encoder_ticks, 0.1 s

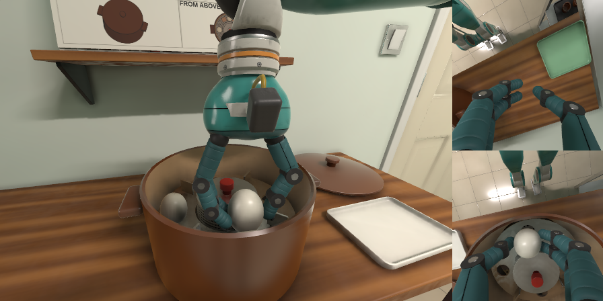R joints 88 50 -76 113 97 -84 0, 360 -87 130, -14 3 -99, 16 99 0, 35, tips 0 -28 145, 12 25 147, -12 24 147. L joints 72 87 -54 117 -81 91 110, 389 322 207, 0 -1 -100, 47 88 -1, 16, tips 0 17 146, 12 -16 147, -12 -16 146. Torso joints 482. Base. Head -14 22. Camera 198 -23 275, 90 -23 -37, -24 -97 0
3049,2615,1183,3331,3147,1091,2043,35,0,-28,145,12,25,147,-12,24,147,2868,3036,1429,3378,1126,3081,3303,16,0,17,146,12,-16,147,-12,-16,146,482,0,0,2048,1888,2298

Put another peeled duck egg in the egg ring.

3014,2599,1161,3320,3100,1117,2040,20,0,-23,144,12,21,146,-12,19,146,2868,3036,1429,3379,1126,3081,3303,16,0,17,146,12,-16,147,-12,-15,146,482,0,0,2048,1889,2298
